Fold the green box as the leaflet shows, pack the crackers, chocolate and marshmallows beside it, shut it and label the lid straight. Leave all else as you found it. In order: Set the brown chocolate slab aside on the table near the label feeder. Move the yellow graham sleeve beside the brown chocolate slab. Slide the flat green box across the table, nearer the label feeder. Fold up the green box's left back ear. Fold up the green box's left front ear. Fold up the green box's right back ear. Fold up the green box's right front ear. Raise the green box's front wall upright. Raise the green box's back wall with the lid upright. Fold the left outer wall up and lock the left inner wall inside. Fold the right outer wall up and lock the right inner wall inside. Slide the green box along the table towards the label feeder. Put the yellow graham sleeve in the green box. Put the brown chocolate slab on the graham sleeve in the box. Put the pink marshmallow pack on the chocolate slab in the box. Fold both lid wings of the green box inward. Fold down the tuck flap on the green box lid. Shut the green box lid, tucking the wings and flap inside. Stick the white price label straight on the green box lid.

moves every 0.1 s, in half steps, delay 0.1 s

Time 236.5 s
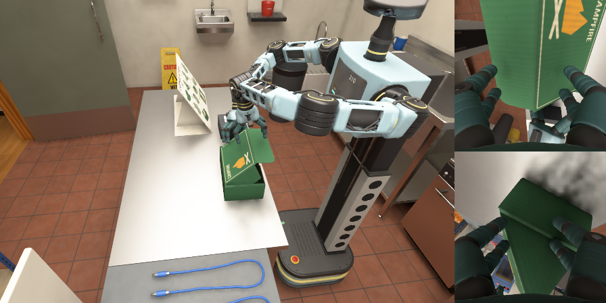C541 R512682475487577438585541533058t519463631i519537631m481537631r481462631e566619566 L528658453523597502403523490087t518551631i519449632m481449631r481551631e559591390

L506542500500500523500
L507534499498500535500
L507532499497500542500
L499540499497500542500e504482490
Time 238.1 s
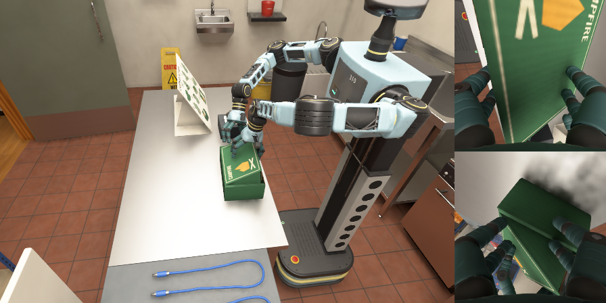C541 R513683475487578438585541533058t519463631i519537631m481535631r481463631e566619566 L525681453481598498402480490089t518554630i519448631m481448631r481554631e559593390

L501500499t500496501
Rm500512501 L504500496502500490500r500495501
L509500494503500472500t501495501
Rm500512500 L511506494503500458500r500494501
Rm500513500 L514514495503500455500
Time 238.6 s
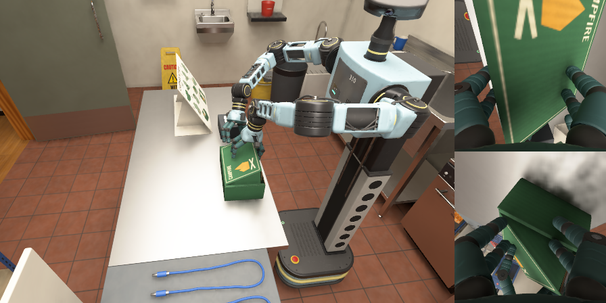C541 R513682475487578438585541533058t519463631i519537631m481536631r481462631e566619566 L525681453487599499401487490089t519554631i519448631m481448631r481554631e558595389

R501494504503502503500 L513520496503500463500t500494501i500503501r500493501
R501468518504504501500m500513500 L510522496t500494501r500492501
R505446534511514497500 L507518496502500487500t500493501
R509432550520528489500m500499500 Li500502501r500492501
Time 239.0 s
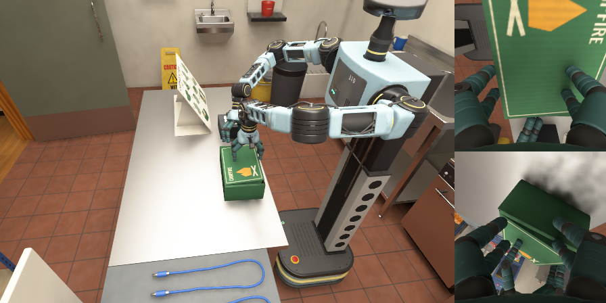C541 R512681477486579440586540533058t519463631i519537631m481546632r481462631e567617568 L526683453504600500401504490086t519551631i519450631m481449631r481552631e558599390

R519438562528544483500m500492500 L509486497501500499500i500499500m500499500
R527448574534552481500m500491500 L511452497501498507500t500497501e504462484
R529462567531548483500 L504434487513496513500t500499500i500498499r500498500
R521476544 L496440470528494514500t500503500r500503500
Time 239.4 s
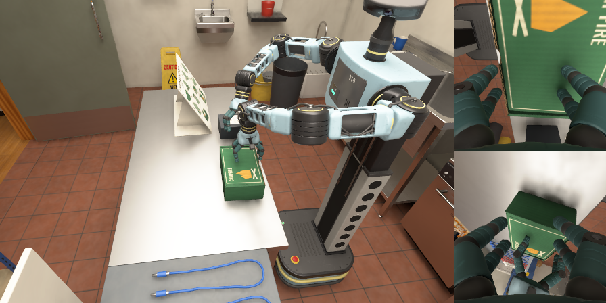C541 R515671487482588456594529517058t519463631i519537631m481540631r481462631e571610573 L527680452503600501401503490081t519547632i519450631m481449632r481547632e559595388

R511488520511516494500 L485464442544490510500t500504500r500505500
Rm500499500 L471480408552488508500t500503499
L458490374555488508500t500502499
L445496344555488508500e595544354
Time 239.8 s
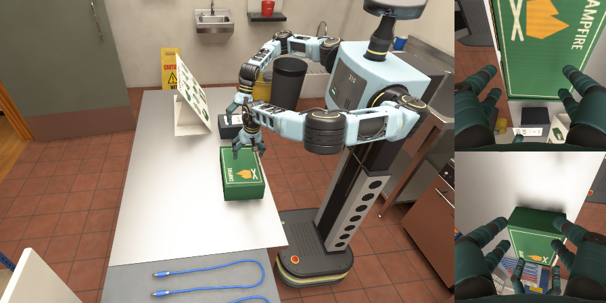C541 R517670492480591463597524509058t519463631i519537631m481538631r481462631e571609574 L524674444496597523401499485086t519551631i519449631m481449631r481551632e567597366

Re497492500 L449498354545490506500
L467500401530494505500
hold
hold
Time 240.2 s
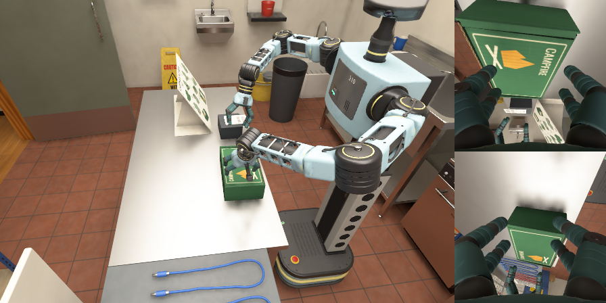C541 R517669491480591464597524509058t519463631i519537631m481538631r481462631e571608574 L516673423491589546402501480087t519552631i519449631m481449631r481551632e578601352

hold
hold
R525518548510502519500t500506501i500494500m500494500r500506500 L493502496516492504500t500494500i500506500m500504499r500497499
R544534597518506538500t500512501i500488500m500488500r500512500 L483506491531482509500
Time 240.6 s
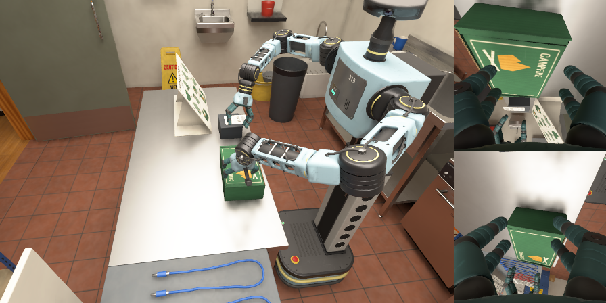C541 R517670492480591464596525509058t519463631i519537631m481538631r481463631e572608575 L516673423491588546402500480087t519551631i519449631m481449631r481551632e579602352

R531534638525510554500t500512500i500488500m500488500r500512500 L476508487544476513500t500494501i500506501m500504500r500496500
R504520650526512558500t500503499i500495499m500495499r500505499 L476508487547474513500t500494500i500506500m500505500r500495500
R491514643526510553500t500511497i500483496m500483496r500517496 L480506488535480510500t500495500i500505500m500506500r500495500
R503520626524510544500t500504499i500495499m500495499r500505499 Lt500496500i500505500r500495500
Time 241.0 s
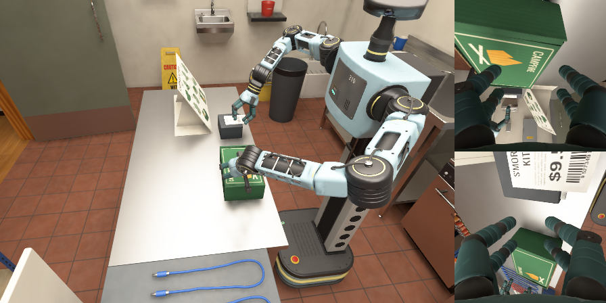C541 R519674513454585477586549509036t519474631i519526631m481527631r481474631e592605584 L512674421479575563405500468071t519543631i519456631m481455631r481546631e585609347

R564548594521508536500t500509498i500487496m500486496r500513496 Lt500495500i500505500m500505500r500495500
R619568559515506530500t500497502i500505502m500504502r500496502 L499500499503498503500t500495500i500505500m500505500r500495500
R617556528i500506502m500505502r500495502 L503498500t500495500i500505500m500505500r500495500
R576530507504500513500 Lt500495500i500505500m500505500r500495500
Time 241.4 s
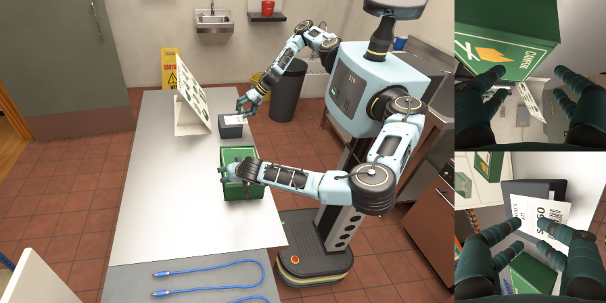C541 R529682529437577488576564511022t519480630i519518630m481519630r481482630e605600587 L510675421476571566406501465060t519537631i519462631m481461631r481541631e586611347

Rt500498500 Lt500495500i500505500m500505500r500495500
R507504499 Lt500495500i500505500m500505500r500495500
Lt500495500i500505500m500505500r500495500
Lt500495500i500505500m500505500r500495500
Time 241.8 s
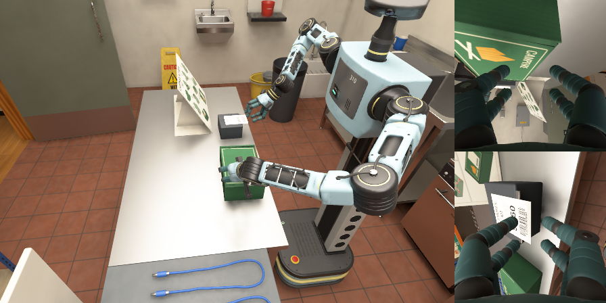C541 R535685529434574489573567512031t519477631i519524631m481523631r481477631e606600587 L510675421475571566406500465048t519531631i519467631m481466631r481535631e586611347

Lt500495500i500505500m500505500r500495500
Lt500495500i500505500m500505500r500495500
Lt500495500i500505500m500505500r500495500
L503498497t500495500i500505500m500505500r500495500
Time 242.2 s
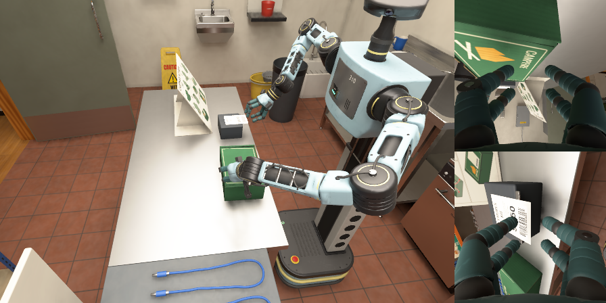C541 R535684529434574489573567512031t519476631i519524631m481523631r481477631e606600587 L510675421475571566406500465036t519525631i519473631m481472631r481530631e586611347

Lt500495500i500505500m500505500r500495500
Lt500495500i500505500m500505500r500495500
Lt500495500i500505500m500505500r500495500
Lt500495500i500505500m500505500r500495500
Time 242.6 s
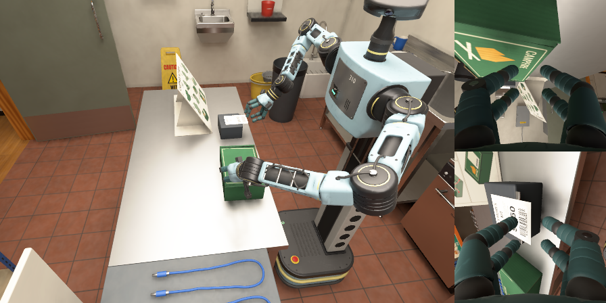C541 R535685529434574489573567512031t519476631i519524631m481523631r481477631e606600587 L510674420475571566406500465024t519519631i519478631m481477631r481524631e586611347

Lt500495500i500505500m500505500r500495500
Lt500495500i500505500m500505500r500495500
Lt500495500i500505500m500505500r500495500
Lt500495500i500505500m500505500r500495500
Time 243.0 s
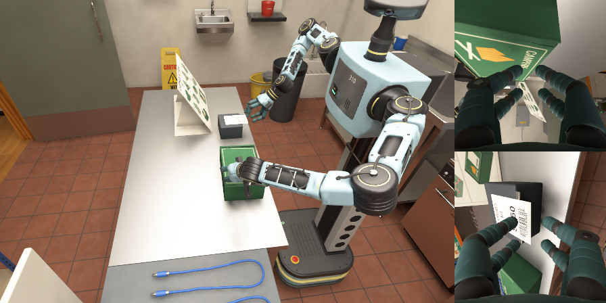C541 R535685529434574489573567512031t519476631i519524631m481523631r481477631e606600587 L510674420475571566406500465012t519513631i519484631m481483631r481518631e586611347

R497508500500500506500 Lt500495500i500505500m500505500r500495500
R489522500497500514500 Lt500495500i500505500m500505500r500495500
R479528498497500520500 Lt500495500i500505500m500505500r500495500
R469522497496500521500 Lt500497500i500505500m500505500r500495500
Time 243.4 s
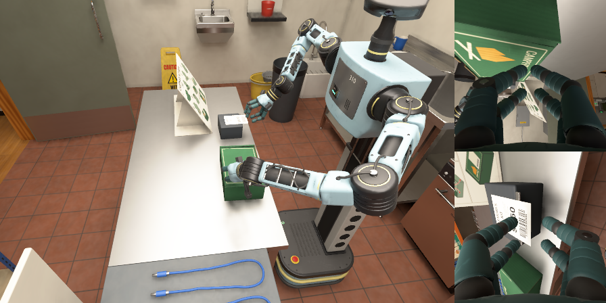C541 R534686529431571489570570512031t519476631i519524631m481523631r481477631e603602587 L510674420475571566406500465000t519506631i519490631m481489631r481512631e586611347

R473512495497500517500 Li500505500m500505500r500495500
R482504496 Lm500505500r500495500
Lt500498499i500503499m500501500r500498500
Lt500495498i500507497m500505498r500495498
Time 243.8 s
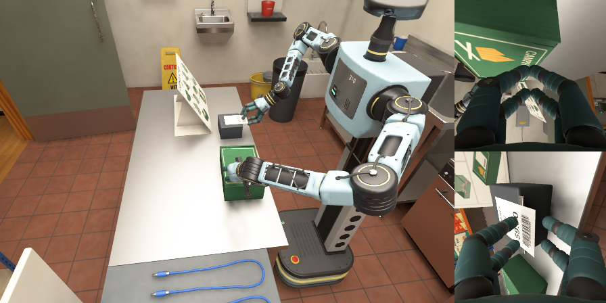C541 R529689529425565488564576511031t519476631i519524631m481523631r481477631e600604587 L510675420475571566406500465000t519506632i519492632m481494631r481508632e586611347

Lm500504498
Lm500505498
R503500500 Lm500504498
Rt500505500i500495500m500495500r500505500 Lr500496498
Lt500497498i500506497
Rt500505500i500495500m500494500r500505500
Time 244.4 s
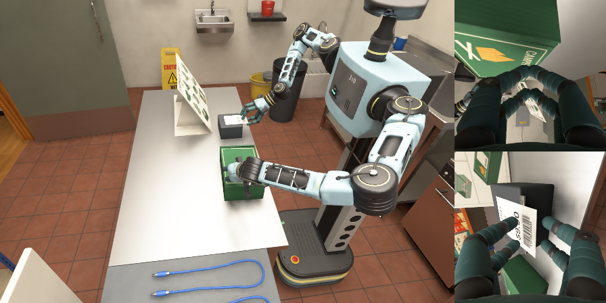C541 R529689529425565488564576511026t519479631i519522631m481521631r481479631e600605587 L510674420475571566406500465000t519505631i519493632m481494631r481507631e586611347

Rt500505500i500495500m500494500r500505500
Rt500505500i500495500m500494500r500505500
Rt500505500i500495500m500494500r500505500
Rt500505500i500495500m500494500r500505500
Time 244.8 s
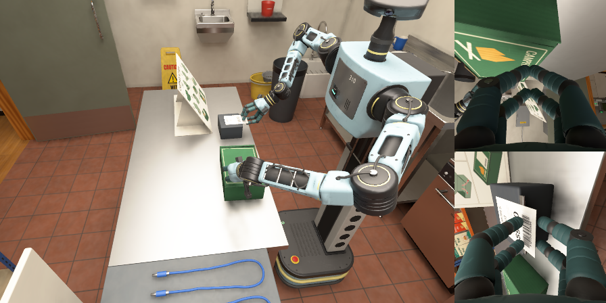C541 R529689529425565488564576511014t519485631i519516631m481515631r481485631e600604587 L510674420475571566406500465000t519505631i519493631m481494631r481507631e586611347

Rt500505500i500495500m500494500r500505500 Li500505497
Rt500505500i500495500m500494500r500505500 Lt500497498
Rt500505500i500495500m500494500r500505500
Rt499500500i500495500m500499500r500501500 Lt500498499i500505498
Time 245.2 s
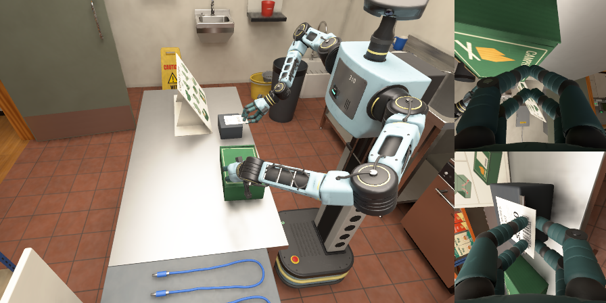C541 R529689529425565488564576511003t519490631i519510631m481509632r481490631e600604587 L510674420475571566406500465000t519505631i519493631m481494631r481507631e586611347

Rt500502499i500497499m500496498r500504499 Li500504498
Rt500507497i500492496m500489495r500510496
Rt500511495i500487493m500484492r500516492 Lm500503498
Rt500512494i500486492m500483491r500517491 Lr500497498
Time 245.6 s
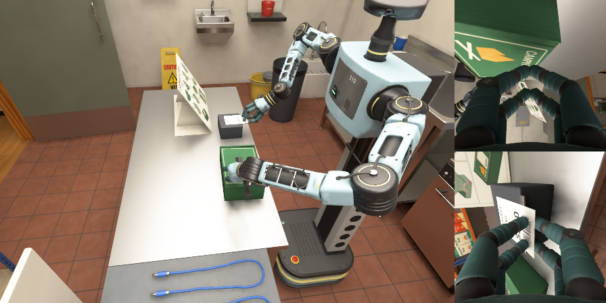C541 R529688529425565488564576511000t519491631i519507631m481507631r481491632e600604587 L510674420475571566406500465000t519505631i519493631m481494631r481507631e586611347

Rt500511495i500488494m500485492
hold
hold
R503490500
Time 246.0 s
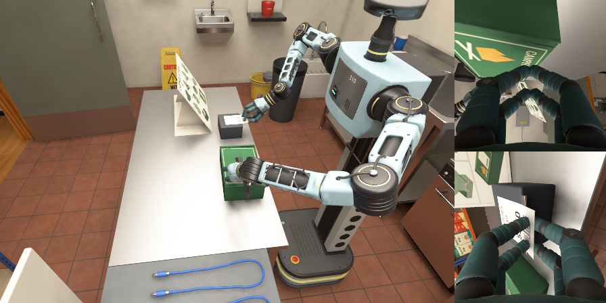C541 R529688528424564488563577511000t519492630i519506630m481506631r481492631e600604587 L510674420475571566406500465000t519505631i519493631m481494630r481507630e586611347

R501480499 Lt500498499
R500470500
R499464499
R496462499
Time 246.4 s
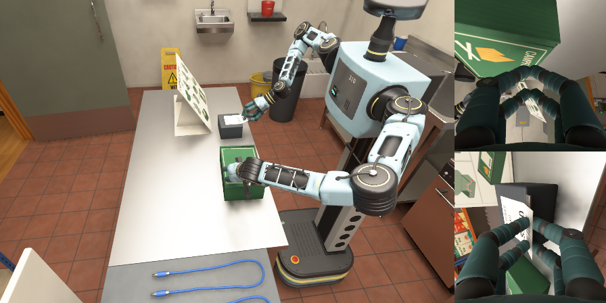C541 R528685528425565488564576511000t519493630i519506630m481505630r481493630e602603587 L510675420475571566406500465000t519506631i519493631m481494630r481507630e586611347

R493460499
R480452500503502489500
R472446497505502476500
R463440494506500463500
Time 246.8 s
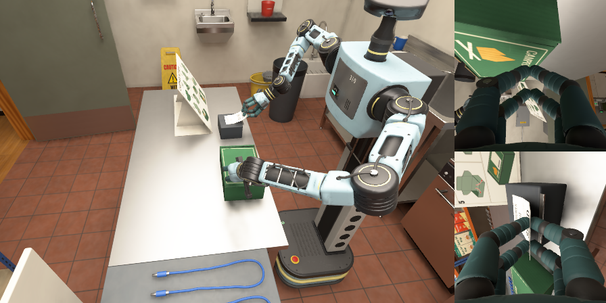C541 R526679528427567489566574511000t519494630i519506630m481504630r481493630e604600587 L511674420475571566406500465000t519506631i519493631m481494630r481507630e586611347

R461438491505500459500
R462436490505498456500
R462436490506498458500
R465436490505498462500
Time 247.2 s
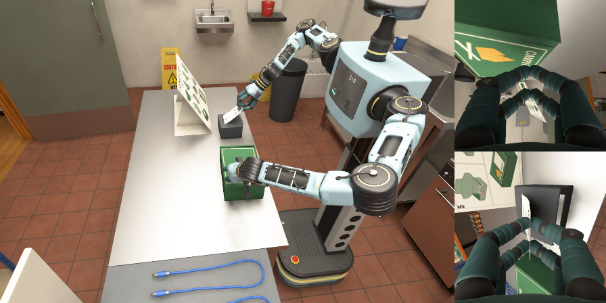C541 R520669528443582492581558513000t519494630i519506630m481504630r481493630e599601586 L510674420475571566406500465000t519506631i519493631m481494630r481507630e586611347

R469438480503500469500
R479448442 Li500503499
R491460397500502492500e399516462
R499476361500504500500m500488494
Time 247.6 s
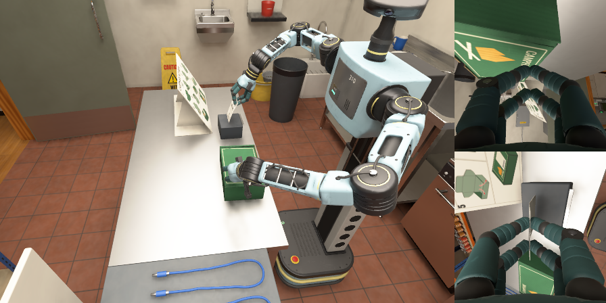C541 R515660523457590493589544514000t519494630i519506630m481504630r481493630e587604583 L510674420475571566406500465000t519506631i519493631m481494630r481507630e586611347

R502488347 Lt500499499
R503496343500506503500
R503498340499504504500
R503496340499506504500 Lt500498499
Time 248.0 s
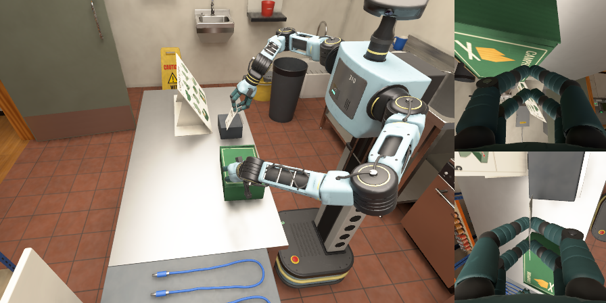C541 R515658499456590495589544512000t519494630i519506630m481504630r481493630e566608570 L510675420475571566406500465000t519506630i519493631m481494630r481507630e586610347

R503494340499504504500e394518371
R505492342497504506500
R505494342499502507500
R506506343499502507500 Li500504498
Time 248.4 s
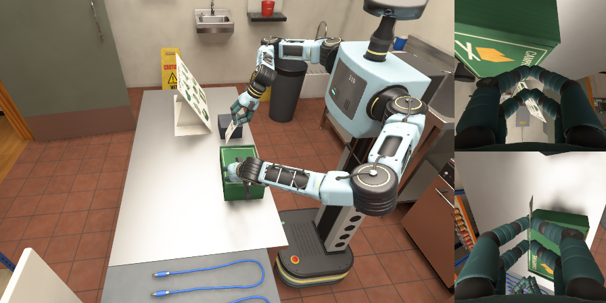C541 R515658473454589496588546509000t519494630i519505630m481504630r481493630e550611548 L510675420475571566406500465000t519506630i519493631m481494630r481507630e586610347

R506518352498500510500
R504518393
R504510441
R503504480
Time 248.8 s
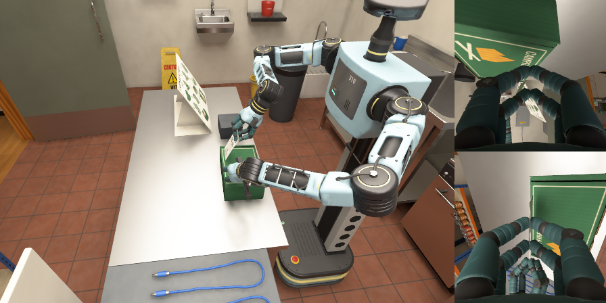C541 R515660451451587496587549509000t519494630i519505630m481504630r481493630e545613529 L510675420475571566406500465000t519506630i519493630m481494630r481507630e586610346

hold
hold
Li500503499
hold
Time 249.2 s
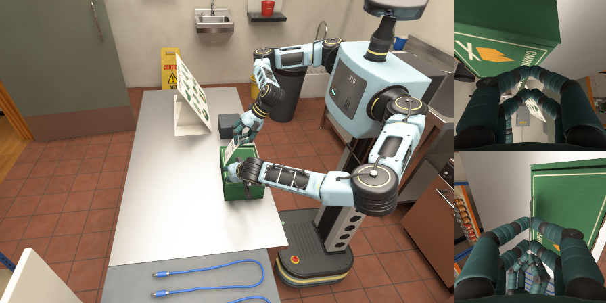C541 R515660450450587495586550509000t519494630i519505630m481504630r481493630e545613529 L510674420475571566406500465000t519506630i519493630m481494630r481507630e586610347

hold
L501500501
L501500504
hold
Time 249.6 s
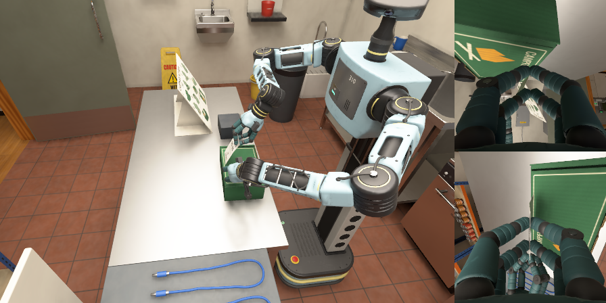C541 R515660450450587495586550509000t519494630i519505630m481504630r481493630e545613529 L510675420475571566406500465000t519506630i519493631m481494630r481507630e586611347

hold
hold
R513518502500500503500
R524538502500500506500
R538552502498500510500
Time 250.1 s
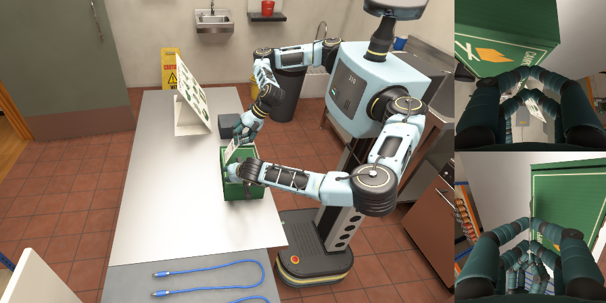C541 R516662450450586495586551509000t519494630i519505630m481504630r481493630e545614529 L510675420475571566406500465000t519506630i519493631m481494630r481507630e586611347

R547554505498500513500
R549556505497500514500 L501498501
R548556506498500516500 L501498504
R548560506497500517500 L500500523
